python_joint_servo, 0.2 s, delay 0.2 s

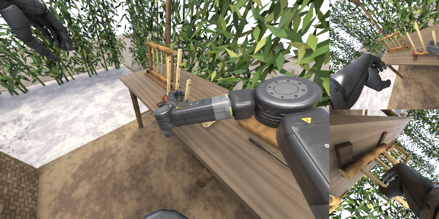R joints 110 8 -115 96 25 -92 21, 627 -64 138, 61 -78 -14, 76 62 -21, 8, tips 16 31 125, 21 56 126, 4 52 125, -12 50 121, -27 50 110. L joints 134 65 -70 106 90 -91 33, 462 300 413, 25 -4 -97, -95 17 -26, 35, tips 15 -22 125, 21 -71 125, 4 -72 125, -13 -72 121, -28 -74 110. Torso joints 182. Base. Camera 165 8 489, 73 5 -68, 6 -100 -1
right.servo_j([1.919, 0.140, -2.011, 1.668, 0.432, -1.602, 0.362])
right.gripper.move(0.008)
right.move_thumb(0.016, 0.031, 0.125)
right.move_index(0.021, 0.056, 0.126)
right.move_middle(0.004, 0.052, 0.125)
right.move_ring(-0.012, 0.050, 0.121)
right.move_little(-0.027, 0.050, 0.110)
left.servo_j([2.334, 1.137, -1.229, 1.843, 1.574, -1.581, 0.572])
left.gripper.move(0.035)
left.move_thumb(0.015, -0.022, 0.125)
left.move_index(0.021, -0.071, 0.125)
left.move_middle(0.004, -0.072, 0.125)
left.move_ring(-0.013, -0.072, 0.121)
left.move_little(-0.028, -0.074, 0.110)
torso.move(0.182)
base.move(0.000, 0.000, 0.000)

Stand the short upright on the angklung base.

right.servo_j([1.904, 0.136, -2.031, 1.666, 0.415, -1.594, 0.381])
right.gripper.move(0.000)
right.move_thumb(0.015, 0.041, 0.122)
right.move_index(0.021, 0.051, 0.124)
right.move_middle(0.004, 0.047, 0.123)
left.servo_j([2.335, 1.136, -1.229, 1.842, 1.575, -1.582, 0.571])
left.move_thumb(0.015, -0.022, 0.124)
left.move_ring(-0.013, -0.071, 0.122)
